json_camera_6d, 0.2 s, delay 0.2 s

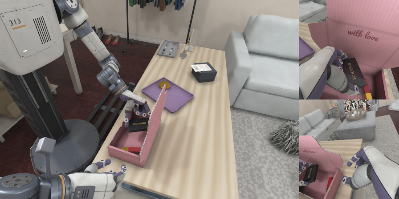R -97 183 471, 21 -4 98, 95 25 -19, 18, tips 15 24 125, 15 70 126, 6 44 74, -10 40 66, -21 39 60. L -41 93 681, 9 100 -2, -98 9 -18, 58, tips 15 3 125, 15 -96 126, 6 -45 63, -10 -42 56, -22 -42 51. Base. Camera 638, 6 -73 -68
{"right": {"position": [-0.097, 0.183, 0.471], "rotation": [0.239, -0.967, -0.088, 0.949, 0.252, -0.190], "gripper": 0.018, "thumb": [0.015, 0.024, 0.125], "index": [0.015, 0.070, 0.126], "middle": [0.006, 0.044, 0.074], "ring": [-0.010, 0.040, 0.066], "little": [-0.021, 0.039, 0.060]}, "left": {"position": [-0.041, 0.093, 0.681], "rotation": [0.179, -0.033, -0.983, -0.979, 0.090, -0.182], "gripper": 0.058, "thumb": [0.015, 0.003, 0.125], "index": [0.015, -0.096, 0.126], "middle": [0.006, -0.045, 0.063], "ring": [-0.010, -0.042, 0.056], "little": [-0.022, -0.042, 0.051]}, "base": [0.000, 0.000, 0.000]}

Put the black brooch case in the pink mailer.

{"right": {"position": [-0.097, 0.183, 0.471], "rotation": [0.239, -0.967, -0.088, 0.949, 0.252, -0.190], "gripper": 0.017, "thumb": [0.015, 0.025, 0.125], "index": [0.015, 0.070, 0.126], "middle": [0.006, 0.044, 0.074], "ring": [-0.010, 0.040, 0.066], "little": [-0.021, 0.039, 0.059]}, "left": {"position": [-0.047, 0.121, 0.693], "rotation": [0.131, 0.154, -0.979, -0.991, 0.037, -0.126], "gripper": 0.043, "thumb": [0.015, -0.014, 0.127], "index": [0.015, -0.080, 0.128], "middle": [0.006, -0.045, 0.063], "ring": [-0.010, -0.041, 0.057], "little": [-0.022, -0.042, 0.051]}, "base": [0.000, 0.000, 0.000]}
